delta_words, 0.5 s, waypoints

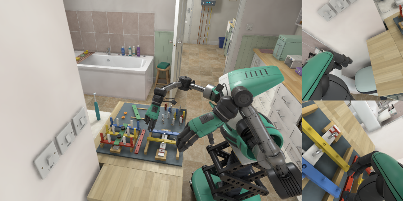R 3 744 878, -26 96 -2, -18 -7 -98, 32, tips 15 23 124, 24 70 126, 7 70 125, -10 40 66, -22 40 59. L 158 466 464, 0 100 0, 100 0 9, 96, tips 15 12 123, 21 -106 124, 4 -106 125, -13 -107 122, -28 -104 102. Base. Camera 831, 0 53 85, 100 -1 0

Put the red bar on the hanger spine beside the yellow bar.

R left 49 down 23 near 1 ccw 3 tipleft 14t501500500i500500500m500500500r500500499l501499501 L right 0 tipaway 0 B500499500
